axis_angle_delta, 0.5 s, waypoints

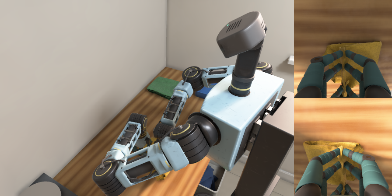R 256 126 70, 1 -8 -100, -21 98 -8, 1, tips 18 -11 128, 19 6 127, -19 9 128, -19 -10 129. L 379 154 70, 1 -8 -100, 18 -98 8, 1, tips 19 11 128, 19 -7 127, -19 -9 128, -19 10 128. Base. Camera -160 620 987, 56 -53 -63, -71 -70 -4

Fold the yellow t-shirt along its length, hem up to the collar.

right position: -0.7 3.1 -2.3; rotation: 0.99 -0.14 -0.04 1.1; gripper: 0.0; thumb: 0.0 2.5 -1.5; index: 0.0 -3.3 -2.6; middle: 0.0 -3.6 -2.8; ring: 0.0 3.8 -2.9
left position: -0.7 3.0 -2.4; rotation: 0.62 0.07 0.78 1.6; gripper: 0.0; thumb: 0.0 -2.6 -1.6; index: 0.0 3.4 -2.6; middle: 0.0 3.7 -2.9; ring: 0.0 -3.7 -2.9
base: 0.0 0.0 0.0
